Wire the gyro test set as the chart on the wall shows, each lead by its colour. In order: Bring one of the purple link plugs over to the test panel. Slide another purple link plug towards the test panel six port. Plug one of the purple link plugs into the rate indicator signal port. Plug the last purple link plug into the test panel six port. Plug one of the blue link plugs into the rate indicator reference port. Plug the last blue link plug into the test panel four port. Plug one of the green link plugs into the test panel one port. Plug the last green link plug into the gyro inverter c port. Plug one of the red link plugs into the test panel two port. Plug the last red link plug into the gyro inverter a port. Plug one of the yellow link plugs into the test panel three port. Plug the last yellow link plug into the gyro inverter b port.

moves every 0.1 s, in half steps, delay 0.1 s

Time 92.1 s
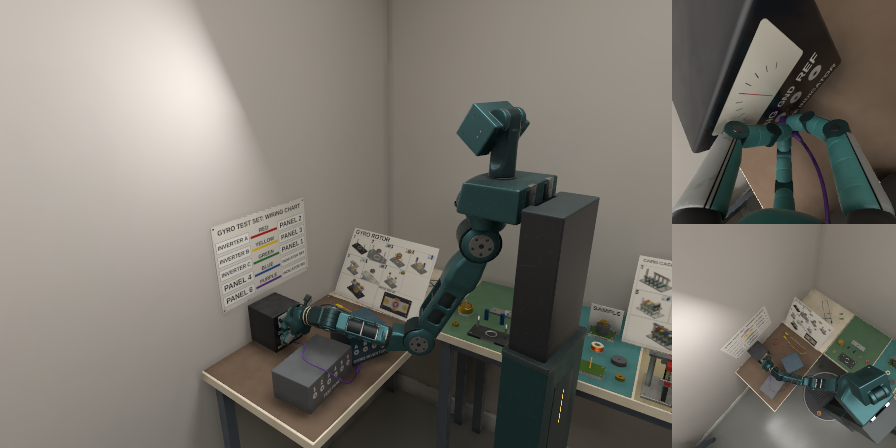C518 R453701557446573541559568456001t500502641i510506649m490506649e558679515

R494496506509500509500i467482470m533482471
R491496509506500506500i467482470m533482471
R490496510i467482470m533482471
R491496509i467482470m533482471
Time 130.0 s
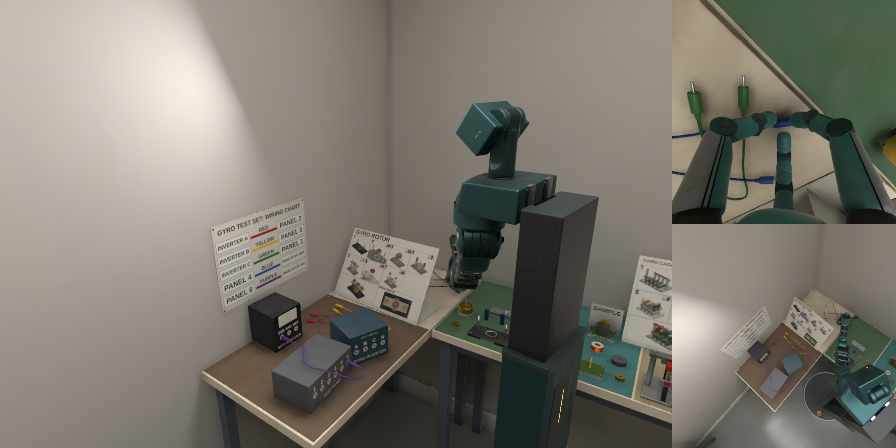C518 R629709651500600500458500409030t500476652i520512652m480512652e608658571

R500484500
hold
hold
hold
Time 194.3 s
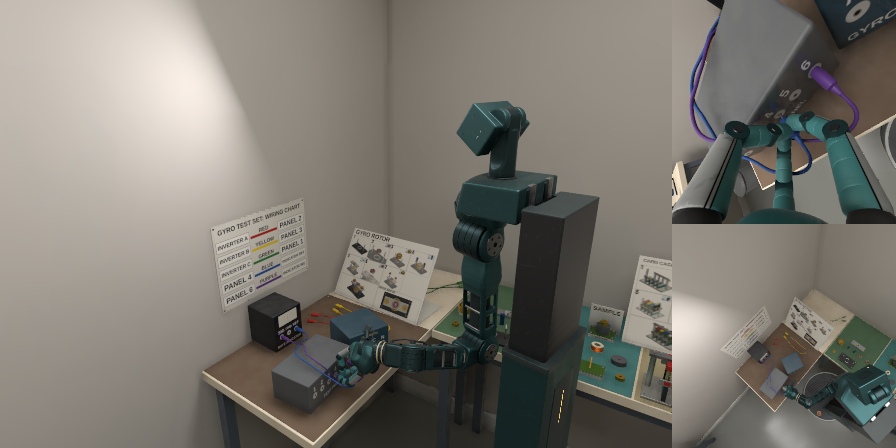C518 R500701505439573532564569466000t500502642i510506650m490506649e602687512

R487500507510500494500
R485502506517500489500
R484502505522500485500
R482502504525500484500
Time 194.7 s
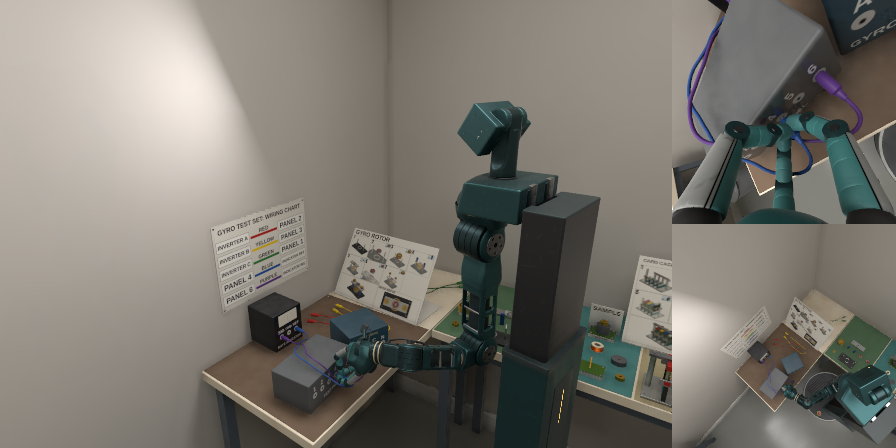C518 R499701505444573538568567472001t500502642i510506650m490506649e598687510

R484502505524500486500
R485502506520500488500
R489502503516500493500
hold
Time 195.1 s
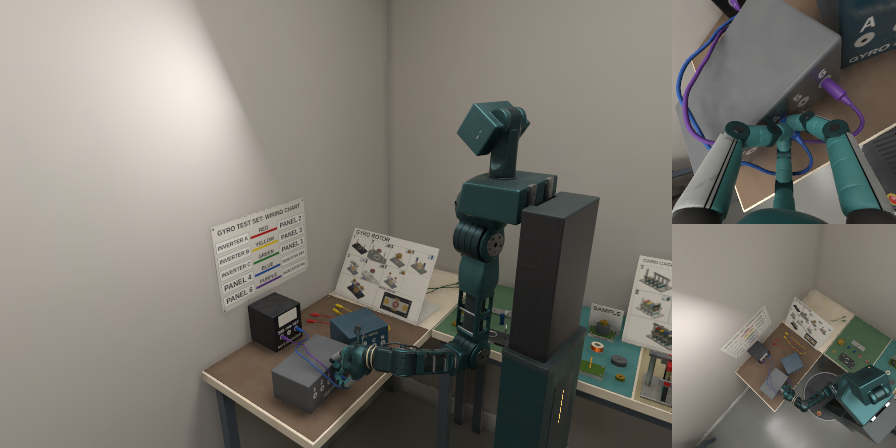C518 R498701505452572550575563482001t500502642i510506650m490506649e593687507

R490500506503500499500
hold
hold
R496500503
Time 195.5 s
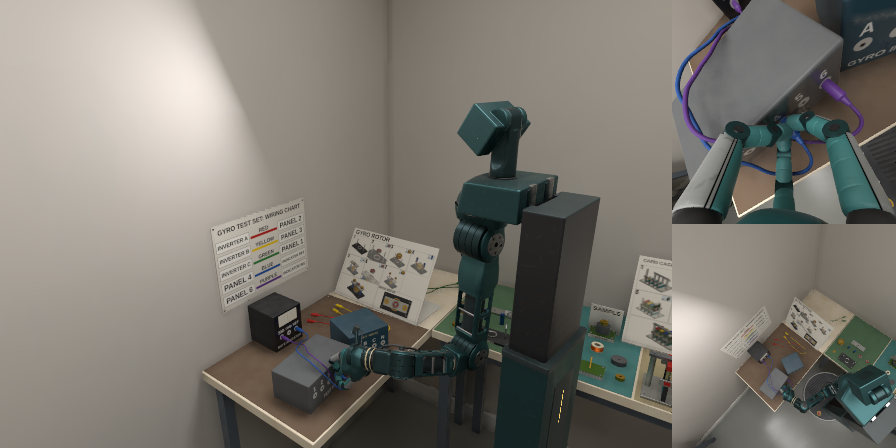C518 R498701505453572551576563482001t500502642i510506650m490506649e592687507

R503500499t500510493i467481470m533481471
Rt500504498i474485480m526485480
R503500499t500490506i491495495m509495495
R506498497t500480510i505503502m495503502
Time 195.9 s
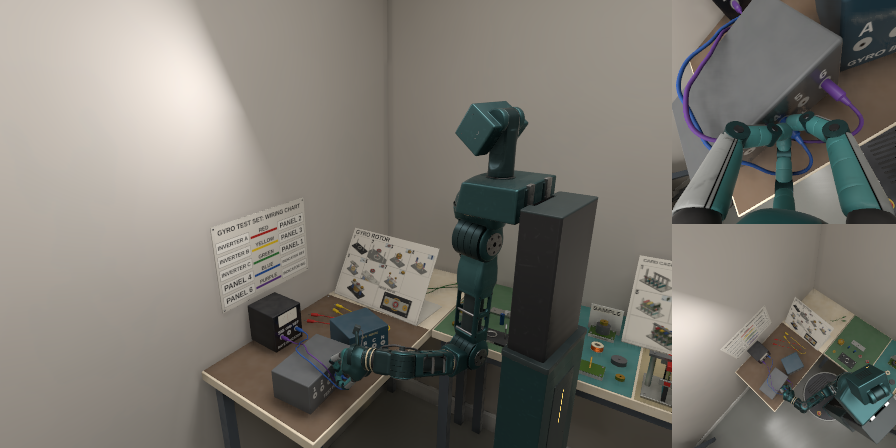C518 R498701505452571551575563483000t500498644i510506650m490506650e593687507

R508496493t500480509i507504503m493504503
R512492491t500486506i508505503m492505503
R511486488t500489504m492504503
R515480485t500490503i503502500m493504502
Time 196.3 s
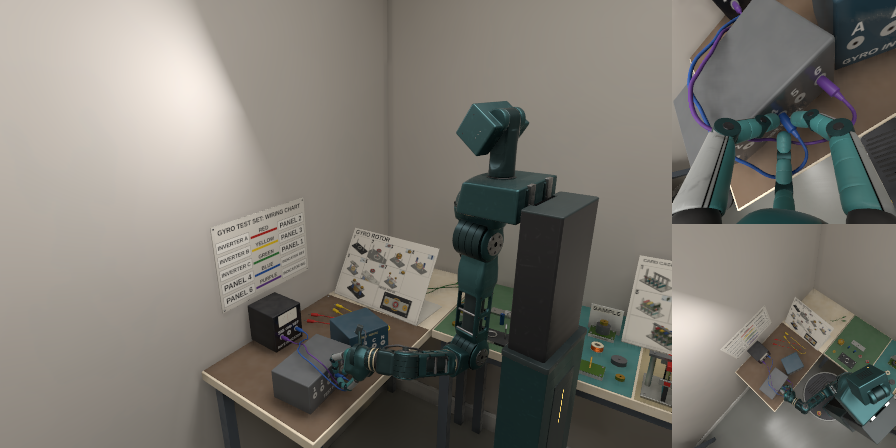C518 R500699503452571551575563483025t500480653i518510653m482511653e593687507

R516476484m494503501
R511482488t500499500
R505492496t500502499m500500499
Rm503498499
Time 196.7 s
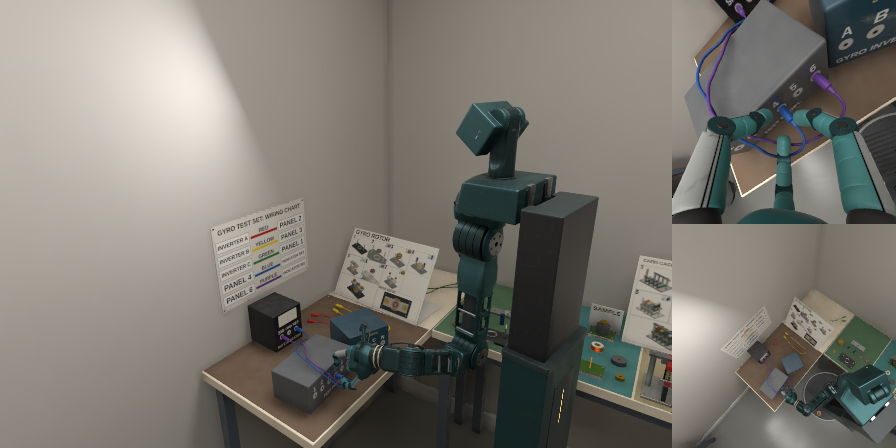C518 R502696501452571551575563483030t500477653i519511652m478513653e593687507

hold
hold
hold
R501496498t500499500i501500500
R506480497t500497500i503502500m497502500
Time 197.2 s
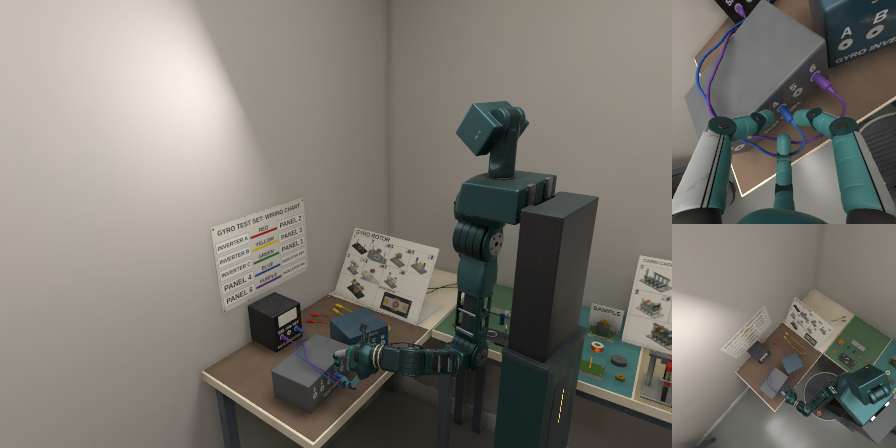C518 R503695501452571551576563483028t500478652i519511652m481511652e593687507

R511460497
R516440509497500501500
R520430522493502505500t500499500
R522430539480508516500
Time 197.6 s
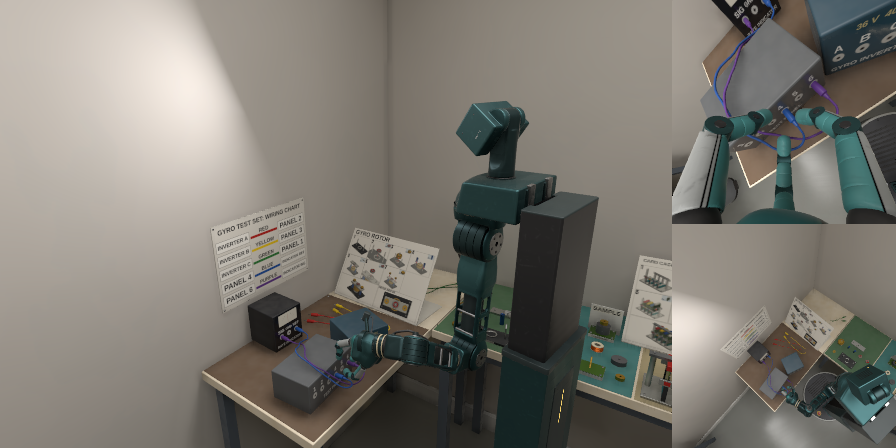C518 R506684503451572549574564481034t500475653i522513652m478513653e592687506

R519440554468516528500
R504456568465526531500
R486472575464532528500
R474482577467534527500
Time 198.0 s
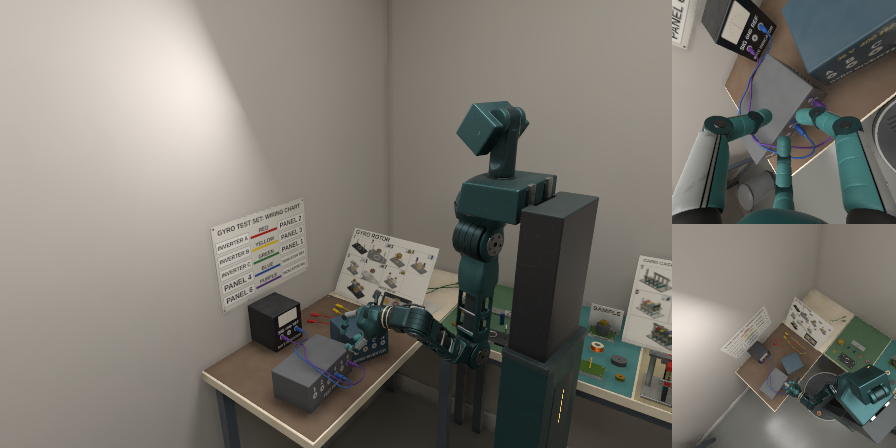C518 R506674516444572540555569453034t500475653i522513652m478513653e594687508

R473484579468536528500
R476480581469536531500
R481478581470534534500
R486478584472532535500
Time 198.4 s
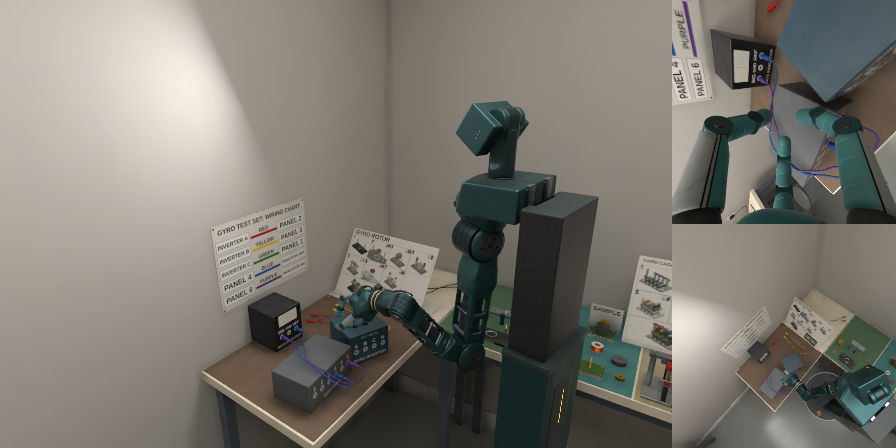C518 R501670533438568538525563427034t500475653i522513652m478513653e589687507

R490478584473532537500
R497478585473532537500
R503478586474532538500
R510478585476532539500
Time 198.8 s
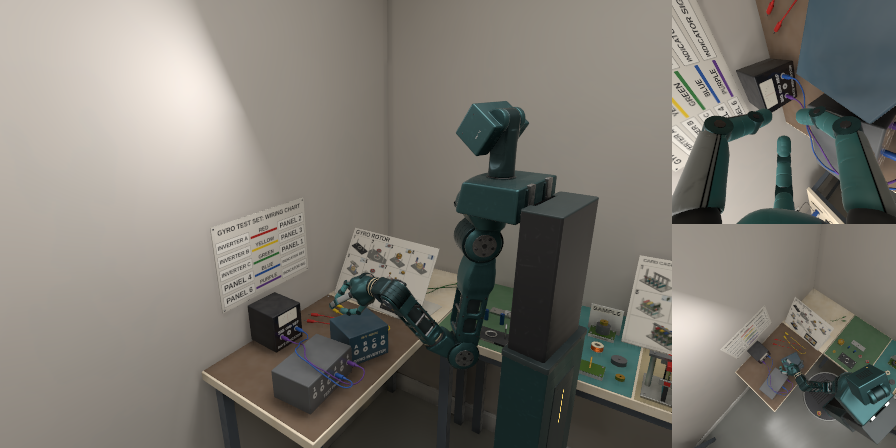C518 R500665551429558540491549413034t500475653i522513652m478513653e587687509

R517480585478530540500
R525480582480530541500
R531480581479530543500
R536478579480530544500
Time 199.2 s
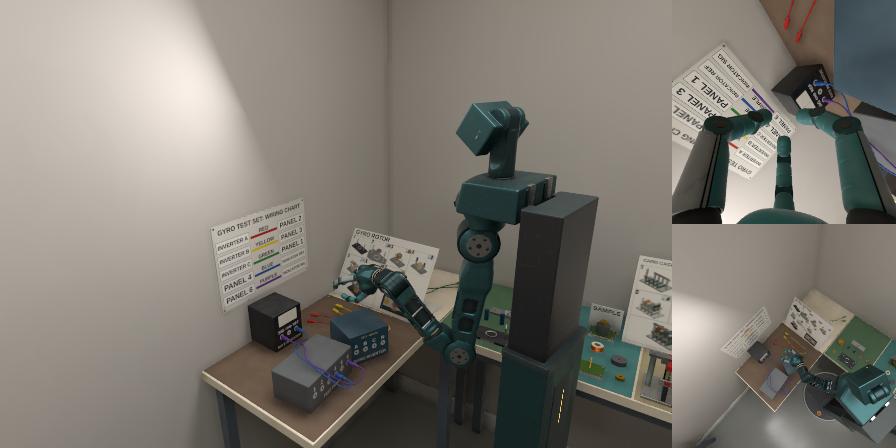C518 R506660571423540549457523413034t500475653i522513652m478513653e587687511

R541476579483530543500
R544474577485528544500
R547472572486528547500
R551470569487528548500
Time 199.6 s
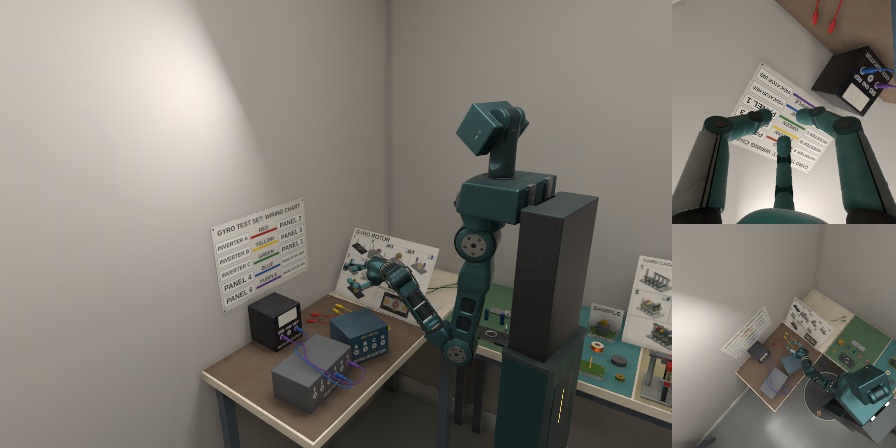C518 R514655585423523559439498421034t500475653i522513652m478513653e588687512

R555468567490528547500
R558466561492526548500
R560464558493524551500
R561462554493524551500
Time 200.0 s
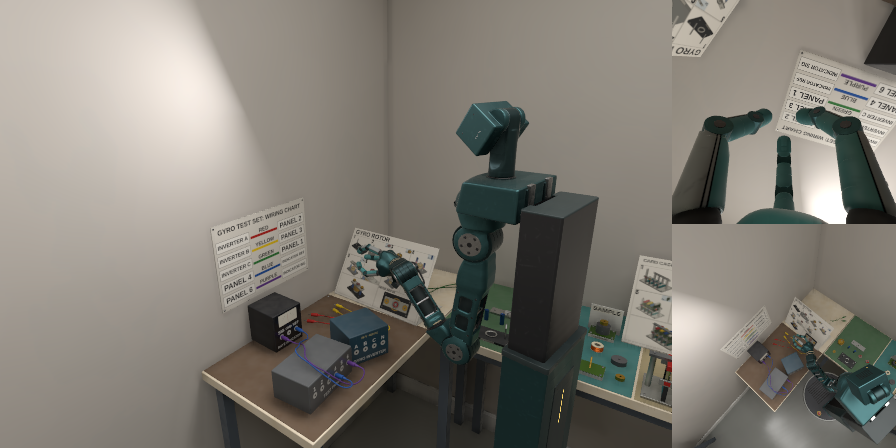C518 R527647599431500572431469434034t500475653i522513652m478513653e589687513

R562460550495522550500
R562460545497522551500
R564460542499520552500
R566460538501518553500
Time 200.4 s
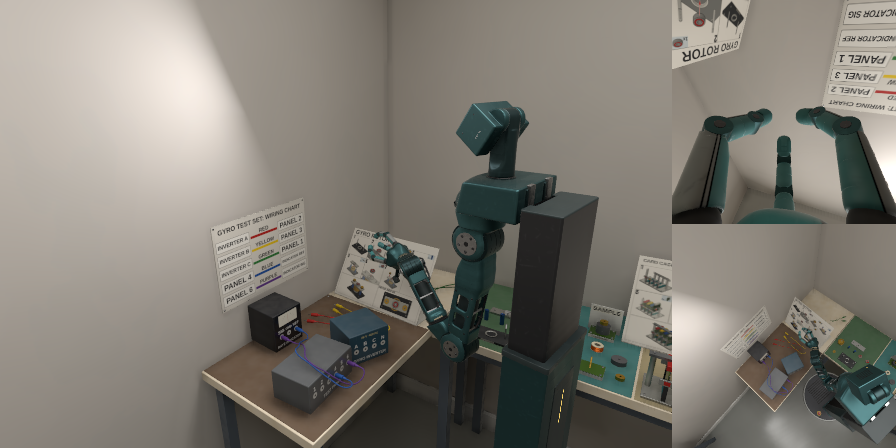C518 R542637611449476583441440447034t500475653i522513652m478513653e589687516

R565460536501518553500
R565462531502518554500
R567466528503516552500
R569472524503514552500
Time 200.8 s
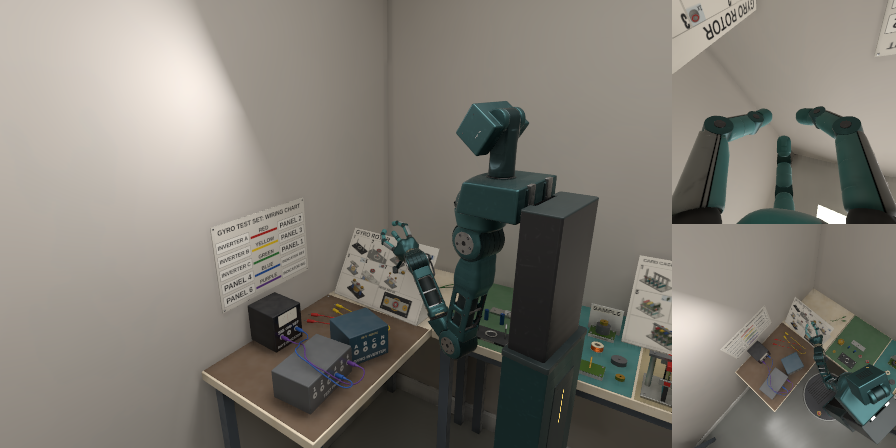C518 R557628617472459587462421451034t500475653i522513652m478513653e588686519

R569474520502514554500
R568480517502514554500
R567484514504512555500
R567490512504512555500
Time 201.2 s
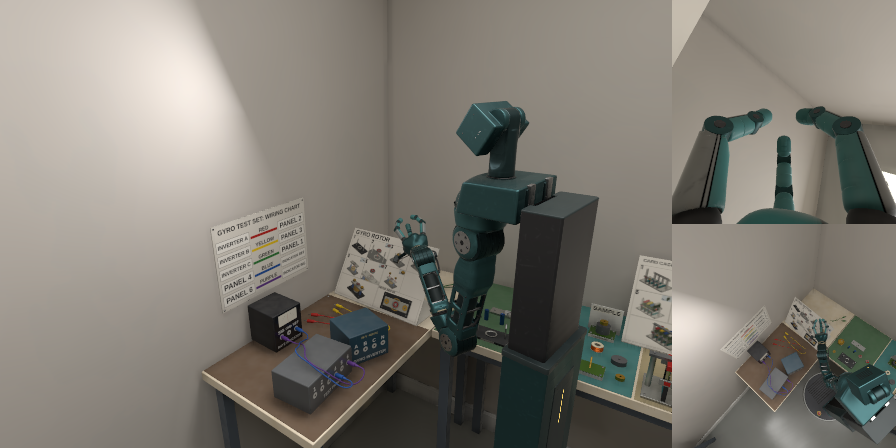C518 R571624620495452587488414451034t500475653i522513652m478513653e589686521

R568494510502512554500
R564498508502510554500
R562500507504510555500
R559502505506508556500
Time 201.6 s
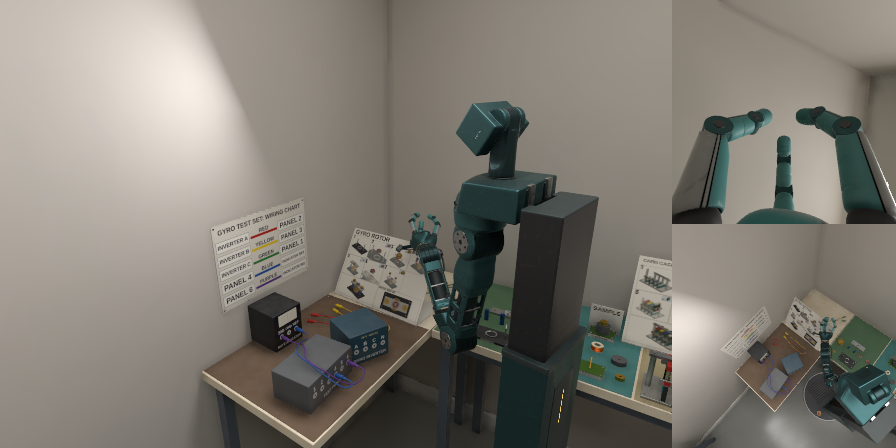C518 R587624622525453585522417448034t500475653i522513652m478513653e590686523

R556502506506508556500
R554502505507508554500
R553502507507508554500
R552502506509508555500
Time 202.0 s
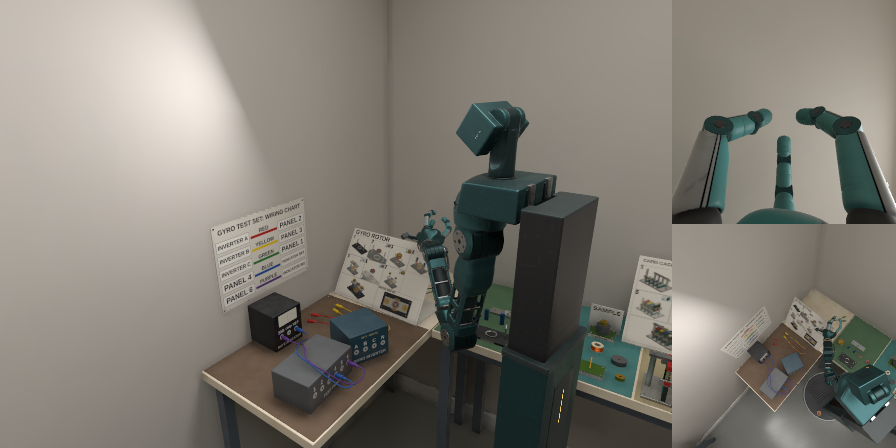C518 R598624623544462581547432443034t500475653i522513652m478513653e590685525

R552500506509508555500
R549500506510506553500
R548502508511506554500
R550506516510506556500
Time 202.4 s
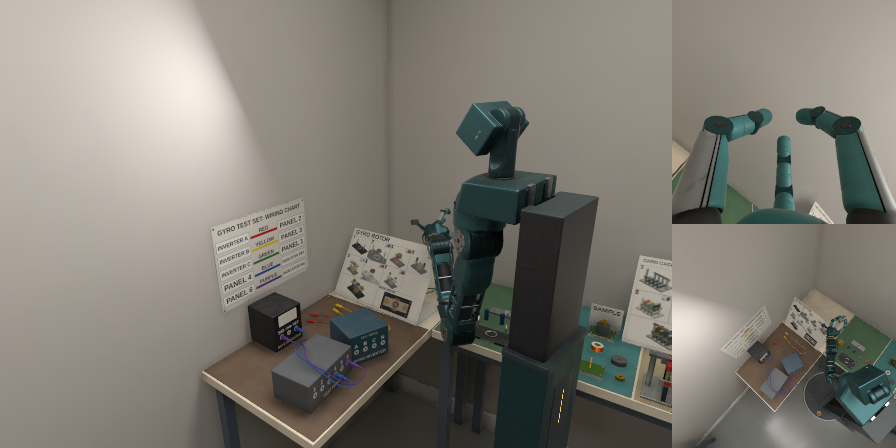C518 R610625625562480576567464436034t500475653i522513652m478513653e591684530

R549512527507508554500
R549520536504508555500
R548530542502508554500
R542542544500506555500
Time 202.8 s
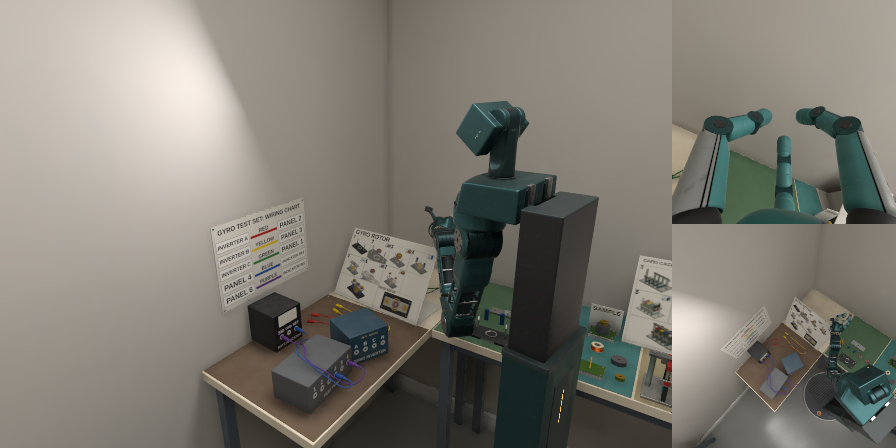C518 R620630632569501572572491431034t500475653i522513652m478513653e594681539

R537550541497506555500
R530558537497506555500
R523564533495506554500
R518570530492506555500
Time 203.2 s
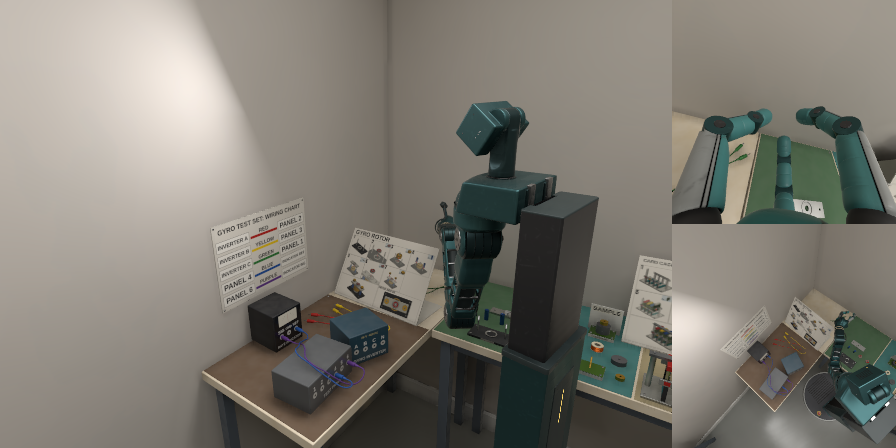C518 R627645641565534568566521427034t500475653i522513652m478513653e597679545

R515572531491508554500
R515574531489510553500
R515574531489510553500
R517578532486512554500
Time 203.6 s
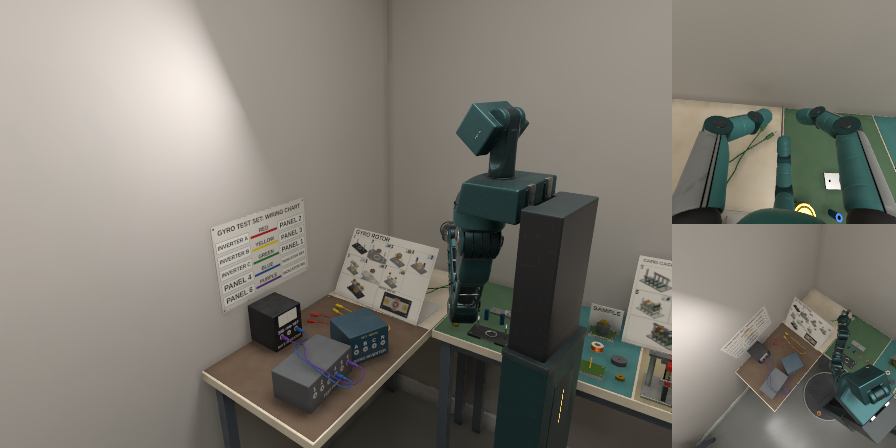C518 R629660646552559561551536422034t500475653i522513652m478513653e601676549

R517578532484514550500
R517578532482514549500
R517580532480516548500
R518580533475518546500
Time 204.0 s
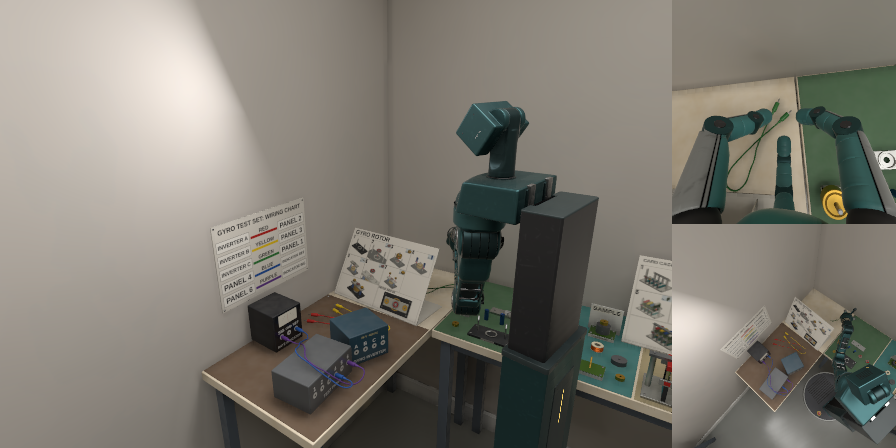C518 R633677653531582547527540412034t500475653i522513652m478513653e606672556

R517580532471518544500
R514578528468518542500
R512574525464516537500
R510564519466512529500
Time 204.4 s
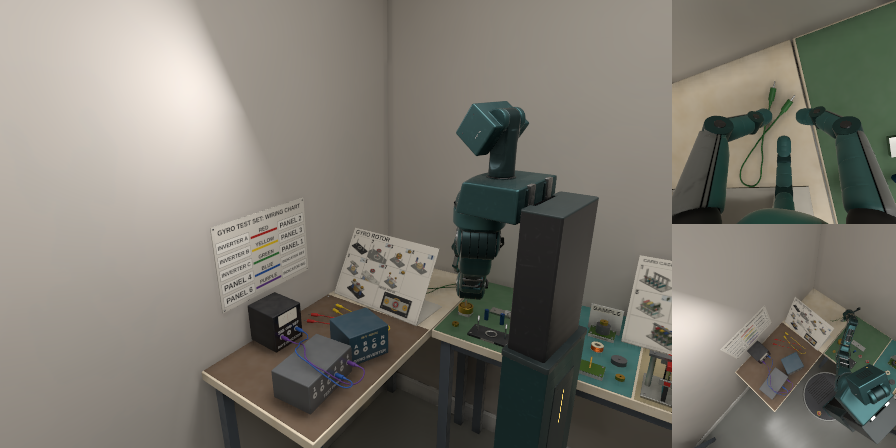C518 R635696659506598519503519402034t500475653i522513652m478513653e613660568

R505556512472508519500
R503548504484504509500
R500540500
R499526497
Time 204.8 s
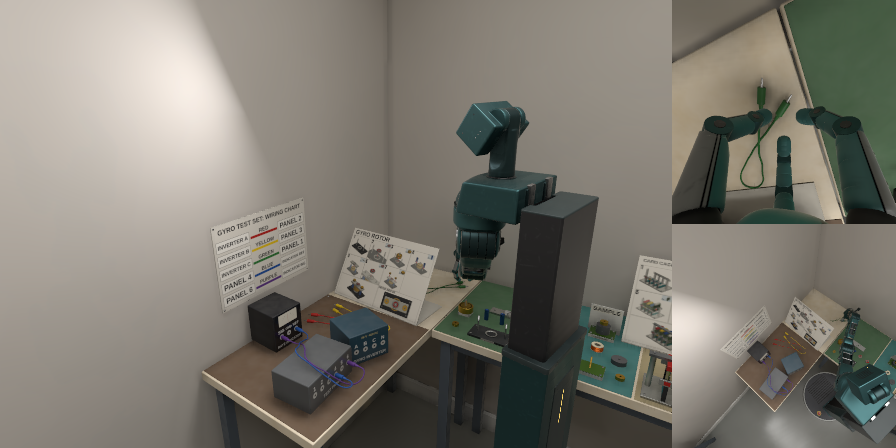C518 R636706660500600508499508400034t500475653i522513652m478513653e616652574

hold
hold
hold
hold
R498516504t500502499i498499499m503498499
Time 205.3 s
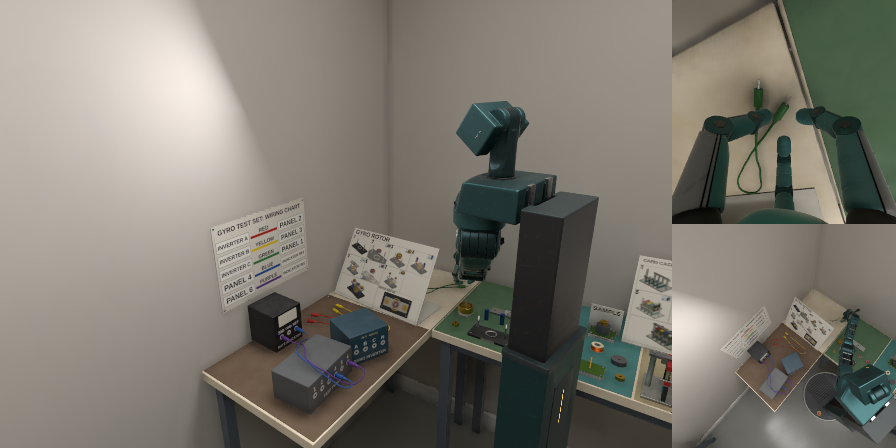C518 R636706659500600509499509400034t500475653i522513652m478513653e615652574

R496530507t500506498i492495497m508495497
R495530504t500502499i497498499m503498499
R499520502t500506498i492496497m507496497
R500514500t500497502i503502502m496502502
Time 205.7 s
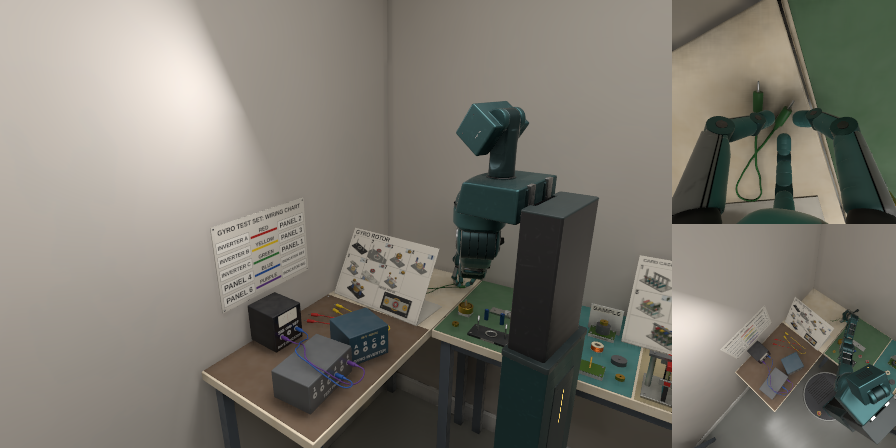C518 R635712660500600509499509400024t500479651i517510651m483510651e615651575

R500510500t500497502m497502502
R499508497t500497501
R500508500t500501500i501500500m499500500
R500508500i499500500
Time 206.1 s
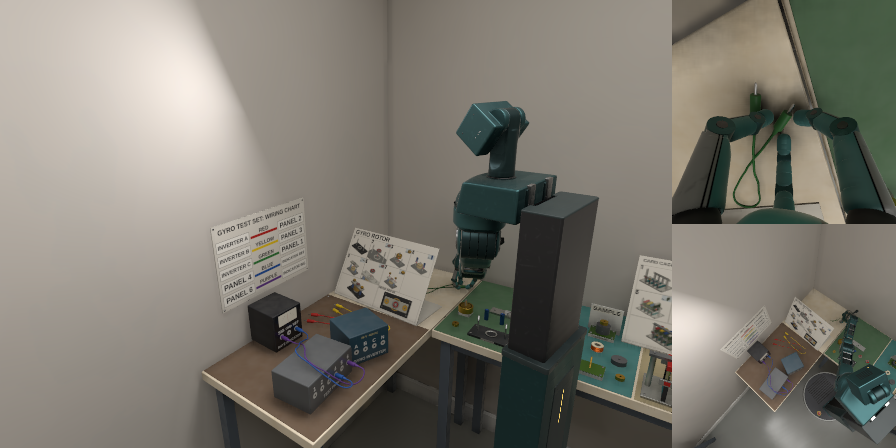C518 R635714660500600509500509400029t500477652i520511652m481511652e615651575

R500508500t500502500i498499500m502499500
R500510500t500505500i497498500m505497500
Ri497498501m507496501
R498510499t500505500i497498501m503498501
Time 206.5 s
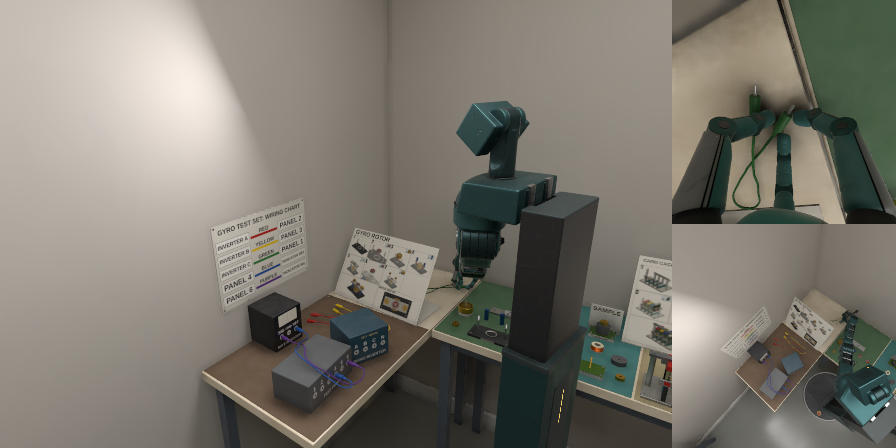C518 R635714660500600509499509400022t500481652i517510652m483510652e615650575

Rt500505500i497498500m503498500
R498512499t500499500i496498500m499500500
Rt500501500i499500500m501499500
R498506499t500507497i493496497m508495497
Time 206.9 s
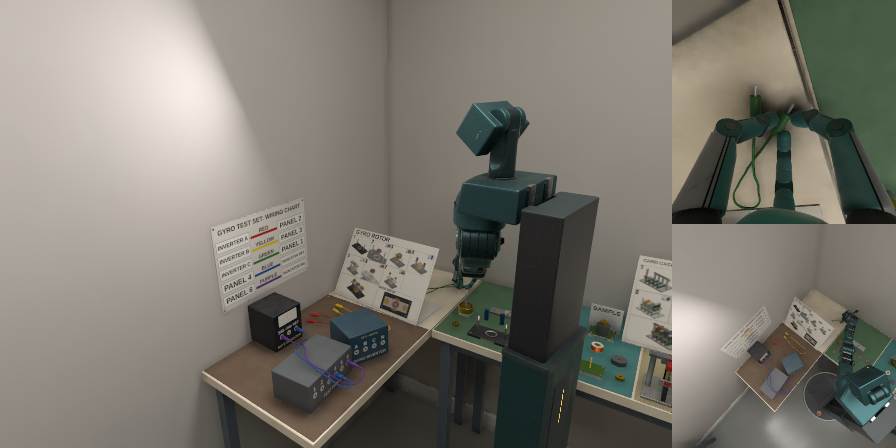C518 R635714660500600509499509400018t500483653i515509652m486508652e615650575

R498498499t500513494i487493493m515491492
R498486499t500516491i483490489m518489488
R501476498t500514493i486492492m515492491
R501478498t500510495i494496496m507496495
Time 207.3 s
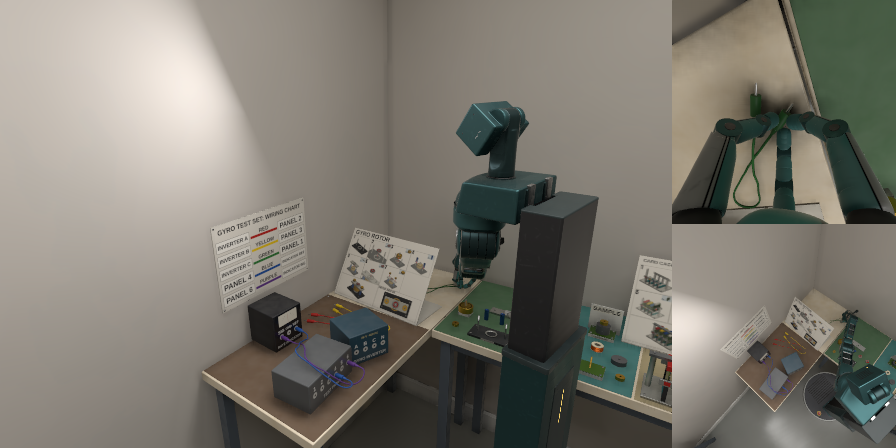C518 R635712660500600509500509400008t500484652i510506650m491505650e615651575

R501486498t500506498i499500500m502499499
R500492500
R499498502
hold
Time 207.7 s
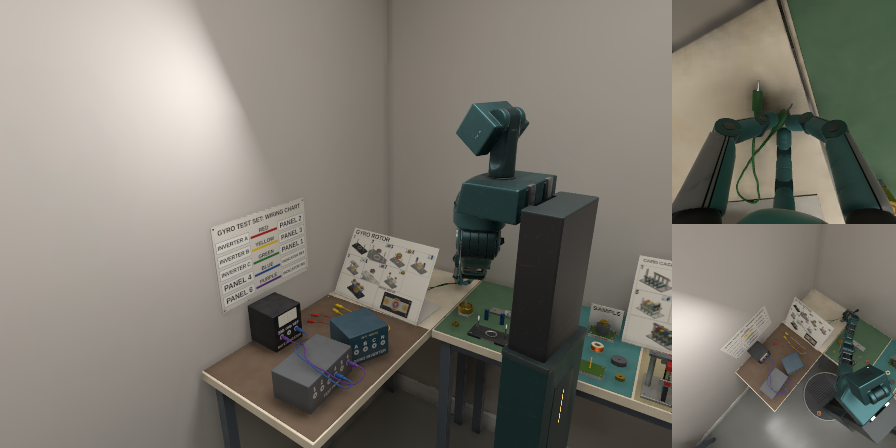C518 R635710660500600509499509400009t500483653i510506650m491505650e615651575

hold
hold
R499494497502500501500
R499488497
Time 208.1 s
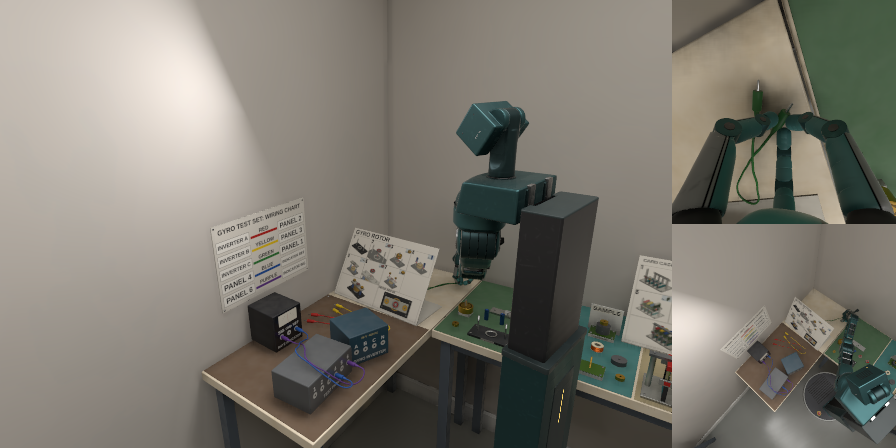C518 R635709660500600509499509400009t500483653i510506650m491505650e615652574

R499480497504500502500
R498470499506498506500
R496460498507496508500
R496450498506496510500
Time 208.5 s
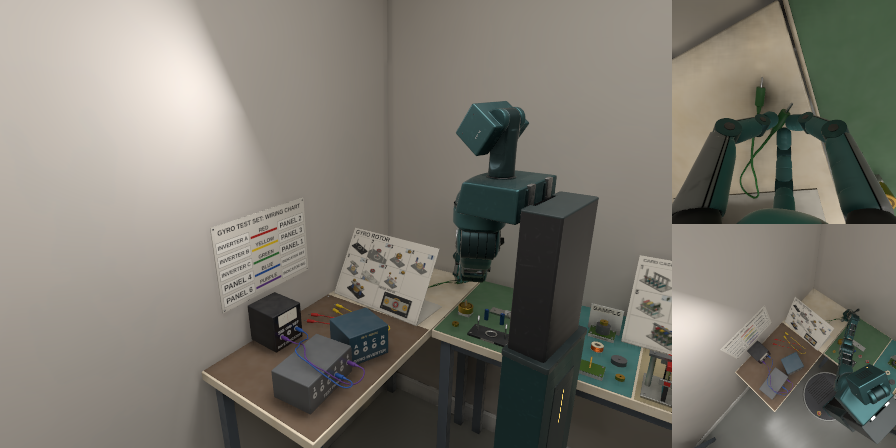C518 R634705660497599512500512401009t500483653i510506650m491505650e616654572

R496440495506494510500
R496428495509492509500
R497416494511488508500
R495406493514486508500
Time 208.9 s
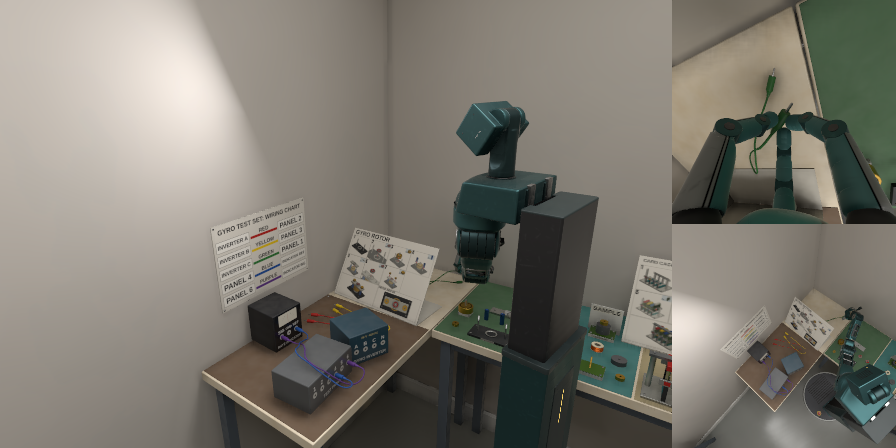C518 R633691659490598518504518402009t500483653i510506650m491505650e618654571

R495396488517484502500
R496388482521482500500
R495384479523482496500
R498382478524482493500
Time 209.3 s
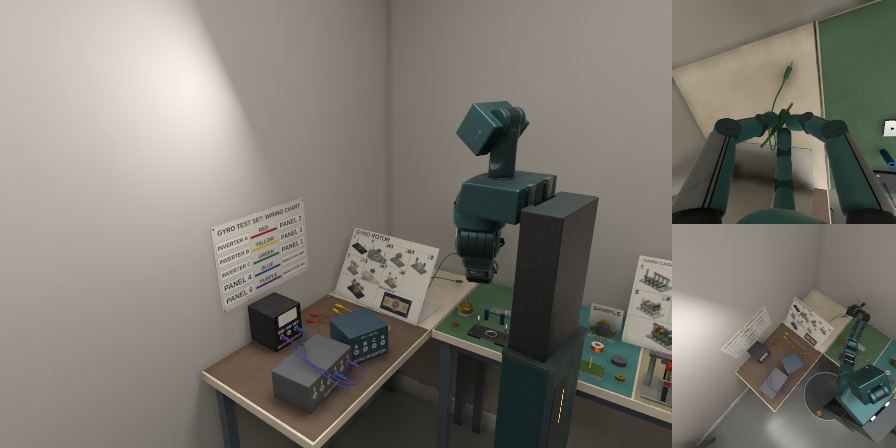C518 R632665656486594532517534408009t500483653i510506650m491505650e621653571

R498382478526482489500
R498380478530484487500
R496380477532486483500
R496384475533488482500
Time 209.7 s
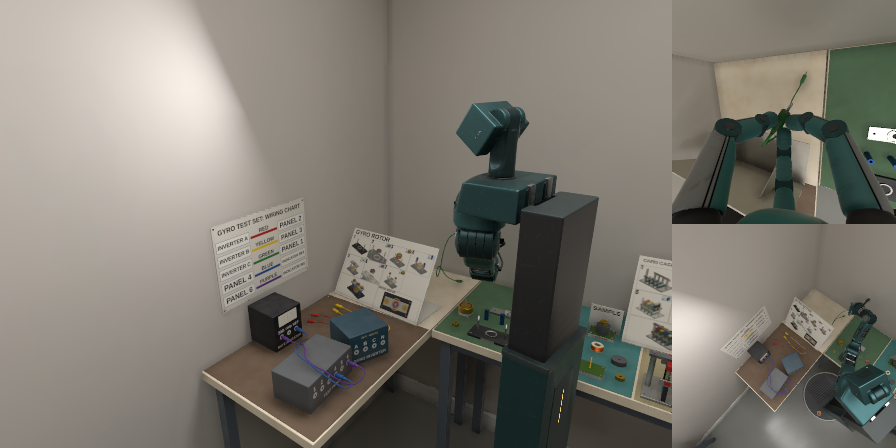C518 R632639652491586550532551420009t500483653i510506650m491505650e625650572

R494384474534492480500
R495382472536494476500
R494384469536494476500
R492384468536496476500
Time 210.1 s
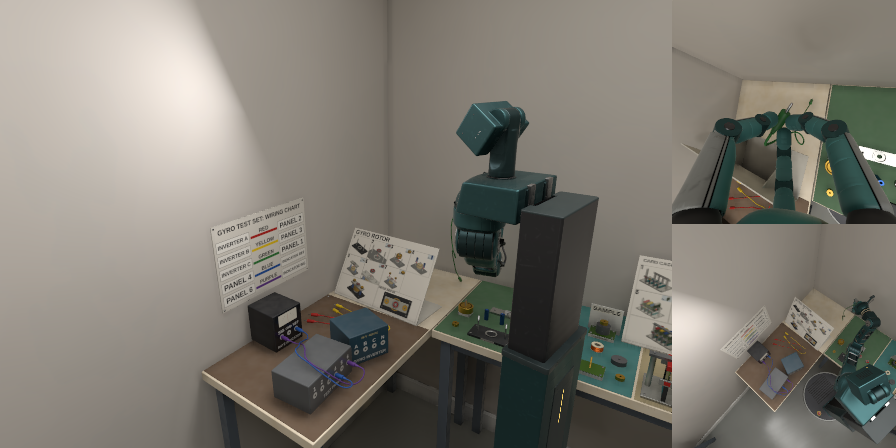C518 R631617647500573568544562435009t500483653i510506650m491505650e628646573

R491384470535498478500
R493384471533498477500
R493384471530498478500
R495386472530500478500
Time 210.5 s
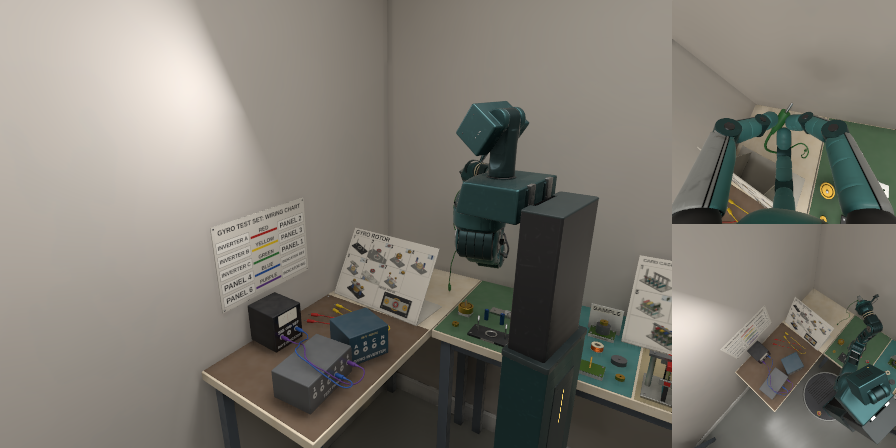C518 R630592641509553584556567452009t500483653i510506650m491505650e631637577

R495394472527500480500
R494402474524500481500
R493412476520500484500
R493420476519500486500
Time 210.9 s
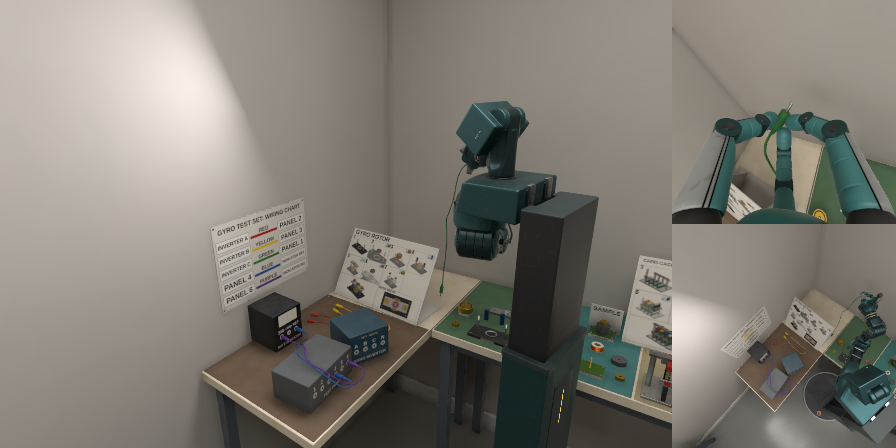C518 R629567635516532593567566466009t500483653i510506650m491505650e634626580

R494430478517502486500
R494440481513502489500
R496450486511500492500
R497460489508500493500
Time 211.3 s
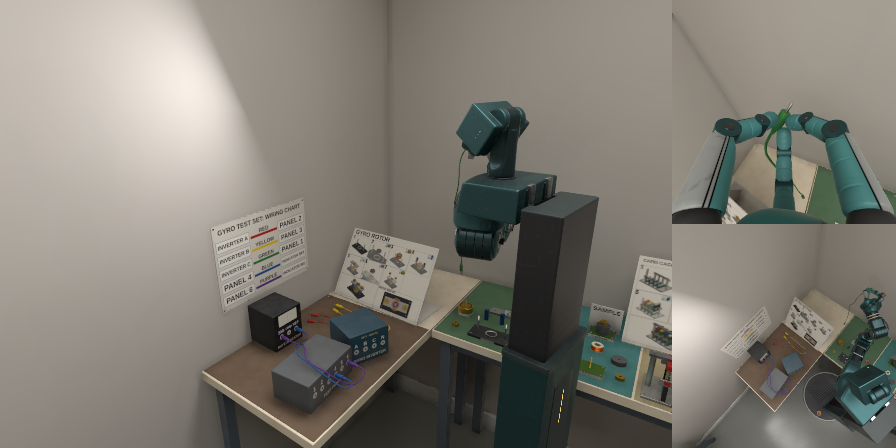C518 R628555631519522596572564471009t500483653i510506650m491505650e635617582

R498470492507500495500
R497478494
R497488496503500499500
hold
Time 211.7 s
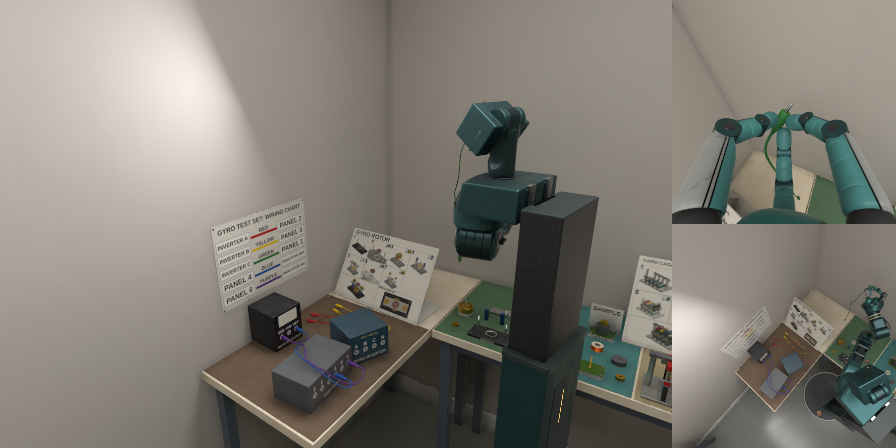C518 R627548630520518596573563474009t500483653i510506650m491505650e636614582

R500500500
hold
hold
hold
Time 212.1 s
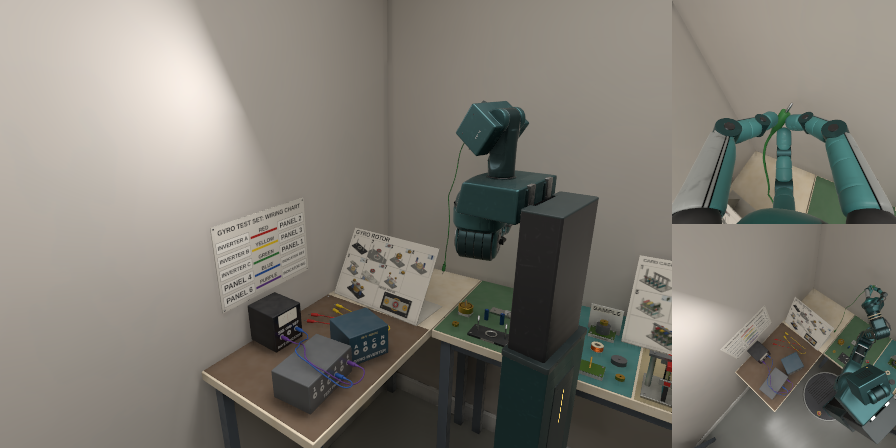C518 R627548630520517597573563474009t500483653i510506650m491505650e636614582

hold
hold
hold
hold
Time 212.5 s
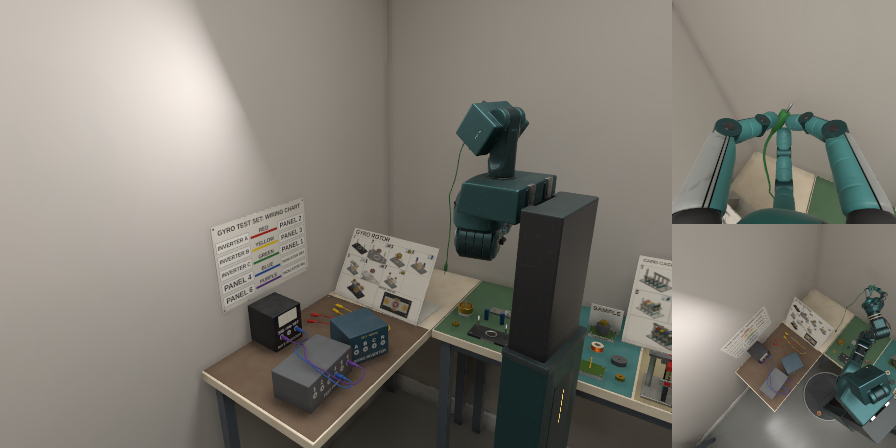C518 R627548630520517597573563474009t500483653i510506650m491505650e636614582

hold
hold
hold
hold
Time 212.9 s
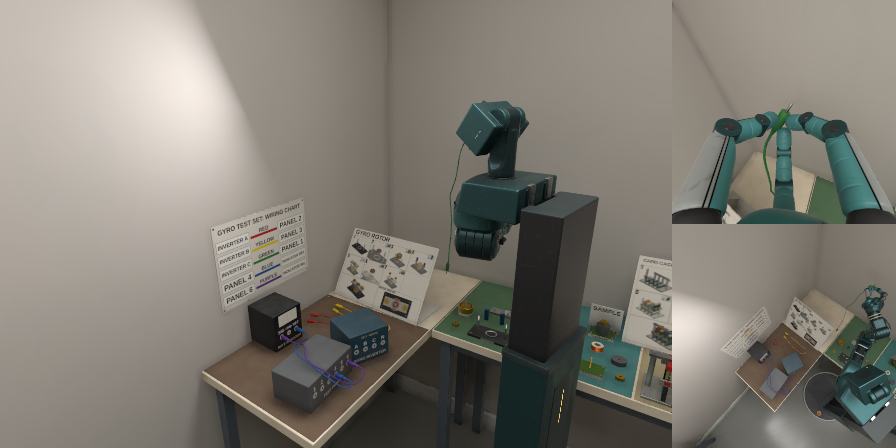C518 R627548630520517597573563474009t500483653i510506650m491505650e636614582

R502498496499498497500
R504496493497496496500
R506492489496494495500
R507488488493492496500
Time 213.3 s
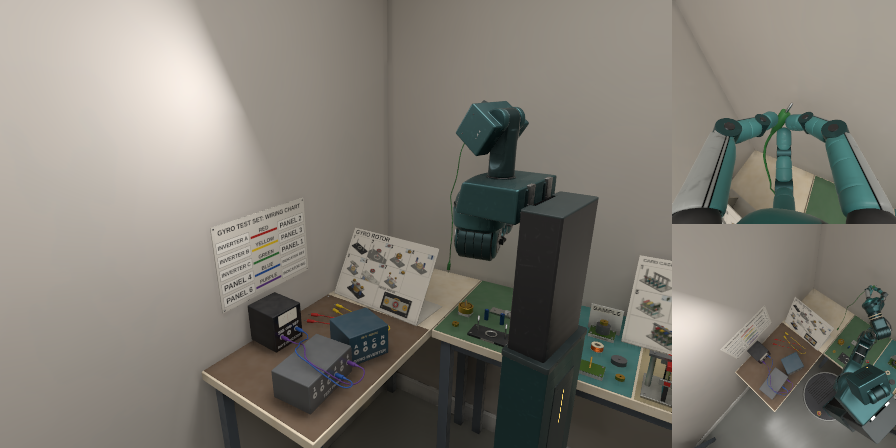C518 R628548629518519597576560475009t500483653i510506650m491505650e639612581

R508488486489488494500
R508488482488484493500
R504486477488478493500
R497482469485476494500
